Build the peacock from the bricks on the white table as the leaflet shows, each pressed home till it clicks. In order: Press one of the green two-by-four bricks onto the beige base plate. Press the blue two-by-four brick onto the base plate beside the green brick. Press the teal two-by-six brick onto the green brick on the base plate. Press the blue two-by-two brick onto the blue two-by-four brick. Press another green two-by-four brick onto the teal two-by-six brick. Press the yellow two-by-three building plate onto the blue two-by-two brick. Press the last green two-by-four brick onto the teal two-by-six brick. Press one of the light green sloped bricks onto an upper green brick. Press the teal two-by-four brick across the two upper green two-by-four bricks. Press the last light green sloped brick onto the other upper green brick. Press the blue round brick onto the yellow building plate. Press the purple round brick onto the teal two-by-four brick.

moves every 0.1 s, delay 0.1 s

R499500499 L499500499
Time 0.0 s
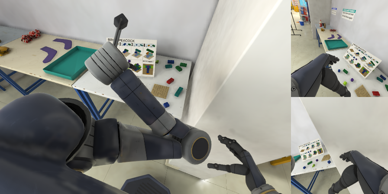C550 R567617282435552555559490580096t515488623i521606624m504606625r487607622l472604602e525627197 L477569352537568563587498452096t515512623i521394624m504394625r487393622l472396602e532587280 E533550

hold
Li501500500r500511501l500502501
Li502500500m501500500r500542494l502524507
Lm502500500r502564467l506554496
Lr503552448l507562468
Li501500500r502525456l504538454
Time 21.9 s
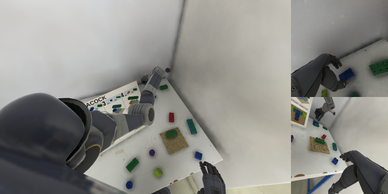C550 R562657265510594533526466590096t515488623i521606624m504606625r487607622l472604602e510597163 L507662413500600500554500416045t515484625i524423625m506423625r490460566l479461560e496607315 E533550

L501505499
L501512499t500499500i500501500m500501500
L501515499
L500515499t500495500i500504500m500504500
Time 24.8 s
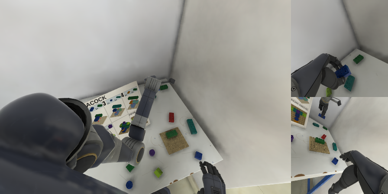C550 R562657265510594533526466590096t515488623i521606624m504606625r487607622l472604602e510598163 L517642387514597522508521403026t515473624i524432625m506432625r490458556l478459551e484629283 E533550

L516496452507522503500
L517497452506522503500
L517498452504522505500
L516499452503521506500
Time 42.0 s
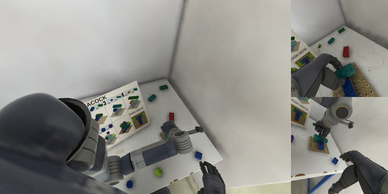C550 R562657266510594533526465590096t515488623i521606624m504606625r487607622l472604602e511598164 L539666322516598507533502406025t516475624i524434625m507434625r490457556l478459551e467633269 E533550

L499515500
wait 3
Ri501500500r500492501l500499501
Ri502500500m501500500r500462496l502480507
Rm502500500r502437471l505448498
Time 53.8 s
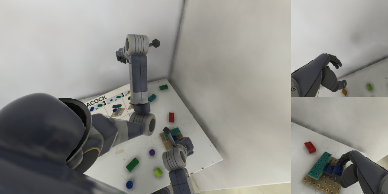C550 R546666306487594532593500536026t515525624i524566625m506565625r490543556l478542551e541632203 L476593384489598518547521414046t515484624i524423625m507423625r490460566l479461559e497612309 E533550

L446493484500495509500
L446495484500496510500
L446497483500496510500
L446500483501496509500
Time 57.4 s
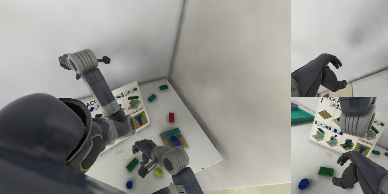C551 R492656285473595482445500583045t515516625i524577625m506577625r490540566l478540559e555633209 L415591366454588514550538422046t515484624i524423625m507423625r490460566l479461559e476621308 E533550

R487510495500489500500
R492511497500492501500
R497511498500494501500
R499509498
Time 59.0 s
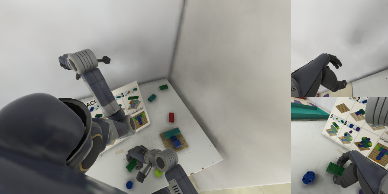C550 R486671282477594477429500571036t515522624i524573625m506573625r490540566l478539559e556633211 L415591366454588514550538422046t515484624i524423625m507423625r490460566l479461559e476621308 E533550

Ri500496500m500496500
Rt500504500i500497500m500496500
Rt500499500i500499500m500501500
Rt500510498i499497500m500497499r500500498
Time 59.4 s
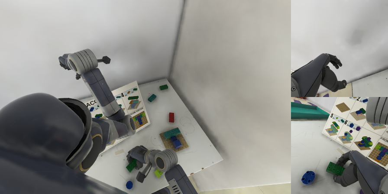C551 R486672282476594477429500571029t515525625i524569625m506569625r490540566l478539559e556633211 L415591366454588514550538422046t515484624i524423625m507423625r490460566l479461559e476621308 E533550

Rt501520494i499492498m500492497r500500497l501501498
Rt502527491i499488497m499488496l501501497
Rm499487495r500500497
Ri498486496m499486495r500500497l501500498
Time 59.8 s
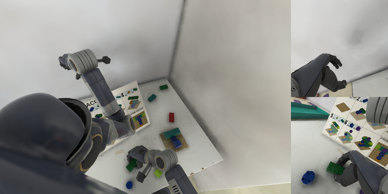C551 R486672282477594477429500571026t515528624i524569625m506569625r490540564l479540557e556633211 L415591366454588514550538422046t515484624i524423625m507423625r490460566l479461559e476621308 E533550

R501498499r500500497l500500498
R501491499r500500497l500500498
R502482500500501500500t503525491r500500497l500500498
R513473508501504500500
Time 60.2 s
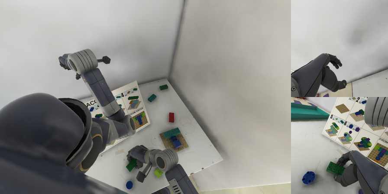C551 R486669282476594477430500571026t515527624i523568625m506568625r490540560l479540555e556633211 L415591366454588514550538422046t515484624i524423625m507423625r490460566l479461559e476621308 E533550

R526469518501507501500r500501497l500501498
R537471526501509502500
R543476530502511501500
R545481532501513501500t502525491r499501499l500501499
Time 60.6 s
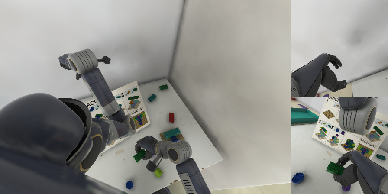C551 R498657292473594482438497579026t516528624i523568625m506568625r490541557l479541552e558633213 L415591366454588514550538422046t515484624i524423625m507423625r490460566l479461559e476621308 E533550

R546484533500513501500e516496516
R544488531500512500500e519495518
R541492529500511500500r500501499l500501499
R537495526500510500500
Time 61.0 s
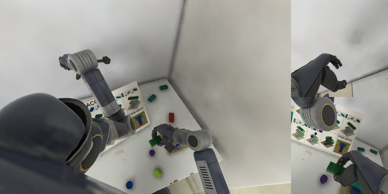C551 R518651307469594487454497589026t516528624i523568625m506568625r490542557l478541552e564632220 L415591366454588514550538422046t515484624i524423625m507423625r490460566l479461559e476621307 E533550

R534498524499508500500 L500499498
R528504520499506499500
R522509515500505499500
R513513509500504500500
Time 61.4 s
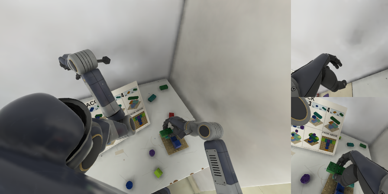C551 R531652317468594490465498594026t516528624i523568625m506568625r490542556l478542551e569630226 L415591365454588514550538422046t515484624i524423625m507423625r490460566l479461559e476621307 E533550

R505515503500502500500
R501513499
R500509498
R500504499t501525492r500501500
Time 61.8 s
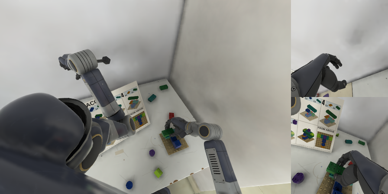C551 R534658319468594490467498594026t516528624i523568625m506568625r490542556l478542551e569630225 L415591365454588514550538422046t515484624i524423625m507423625r490460566l479461559e476621307 E533550

hold
hold
hold
R500500498500499500500
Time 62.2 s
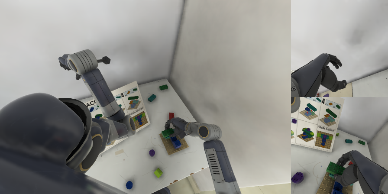C551 R534658319468594490467498594026t515527624i523568625m506568625r490543556l478542551e569630225 L415591365454588514550538422046t515484624i524423625m507423625r490460566l479461559e476621307 E533550

R500501497
R500502498500499501500
R500502499
R500502499
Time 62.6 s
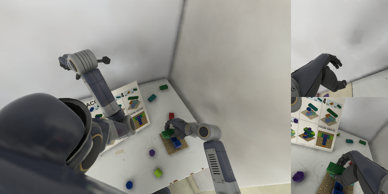C551 R534659319467594490466498594026t515527624i523568625m506568625r490543556l478542551e569630225 L415591365454588514550538422046t515484624i524423625m507423625r490460566l479461559e476621307 E533550

R500503499
hold
R500501498
hold
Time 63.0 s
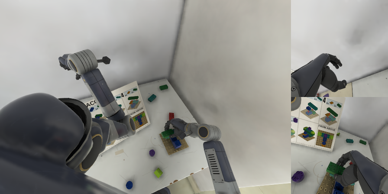C551 R534660319467594490466498594026t515527624i523568625m506568625r490543556l478542551e569630225 L415591365454588514550538422046t515484624i524423625m507423625r490460566l479461559e476621307 E533550

hold
hold
R500503499t502528490i499486496m500486495
R500506499t503529489i499485495
R500508498
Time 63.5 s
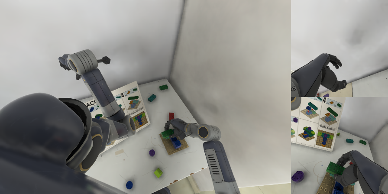C551 R534661319467594490466498594026t515527624i523568625m506568625r490543556l478542551e569630225 L415591365454588514550538422046t515484624i524423625m507423625r490460566l479461559e476621307 E533550

R500509498t502529489
R500511499
R499511499
R499510498
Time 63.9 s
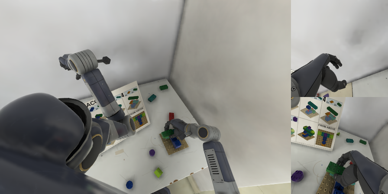C550 R534662319467594491466497594025t516527624i524567625m507568624r490543556l478542551e569630225 L415591366454588514550538422046t515484624i524423625m507423625r490460566l479461559e476621308 E533550

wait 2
Lt500501500i499498501
Lt500507501i498491502m499509497
Lt500517501i495482501m498525480
Lt500522500i494480500m499532460
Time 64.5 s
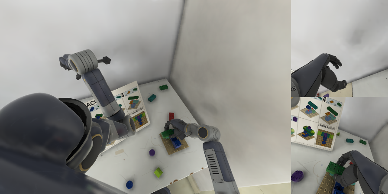C550 R534662320467594491466497594025t516527624i524567624m507568624r490543556l478542551e568630225 L415591366454588514550538422048t515485625i523420626m507425624r490460566l479461559e476621308 E533550

Lt500522497i494481497m500521460
Lt500513497i496489497m501509473
Lm501501488
Lm501501494
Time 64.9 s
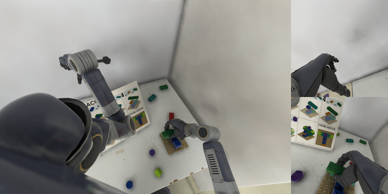C550 R534662320467594491466497594025t516527624i524567624m507568624r490543556l478542551e568630225 L415591366454588514550538422069t515510624i516396624m506456581r490460566l479461559e476621308 E533550

Lm500500496
hold
R500508498t501517495i499492498m499492498 Lt500487502i499514502m500500499
R500504498t500502500i500499500m500499500 Lt500484500i499518498
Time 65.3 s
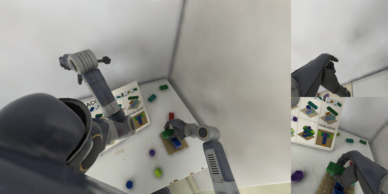C550 R534662320467594491466497594025t516527624i524567624m507568624r490543556l478542551e568630225 L415591366454588514550538422071t515512623i515395624m506456574r490460566l479461559e476621308 E533550

R499502498t500499500i500501500m500501500 Lt500484497i500516496
R499500498t500497500i500502500m500502500 Lt500488491i500512486
R499493498t500497500i500503500m500503500 Lt501488484i501511485
R500485498t500493500i500507500m500506500r500499502l500499501 Lt501490486i501509488
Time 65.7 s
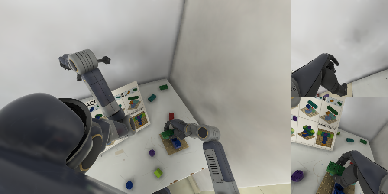C551 R534662318467594489466499594031t516524624i524570625m507570625r490543556l478542551e568630224 L415591365454588514550538422039t515491618i515418616m506456574r490460566l479461559e476621307 E533550

R500475497504500499500t499493500i500507500m500507500r500498503l501498503 Lt500496492i501503495
R498464496510500499500i500504500m500505500r500499503l501497504 Lt500497497i500502499
R495457493516499499500r500498506l500499504 Lt499500501i500502500
R492455488521499498500i499501500l500499502 Lt500496500i501505499m500500498r500500498l500500499
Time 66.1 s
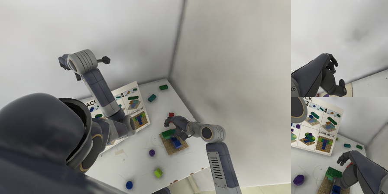C551 R533649318468595500466489593044t515517624i524576625m507577625r490542559l478540554e568631223 L415591365454588514550538422028t516484607i516424608m506456574r490460566l479461559e476621307 E533550

R488457483523499498500r500500504l500500502 Lt500499500i500501500m500500499r500500501l500500501
R483460479524500498500r500500502 Lt501497499i501502500r500500499l500500499
R479465474524500497500i500500501m500500501r500500502l501500502 Lt501500499i500497501m500500501r500500501l500500501
R476470469524500497500r500500502
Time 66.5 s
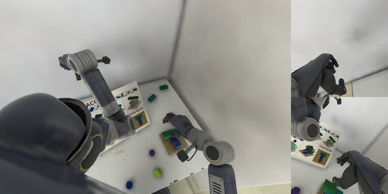C551 R527630312471590533464458584045t515517624i523577625m507577625r490541564l478540557e555633210 L415591365454588514550538422024t516481607i517427607m506456573r490460565l479461559e476621308 E533550

R475476464522500497500r500500502l500500502 Li499498500
R474485457519500497500l500500502e453464427
R478495451515500496500e476454420
R488508445509500496500e501448422
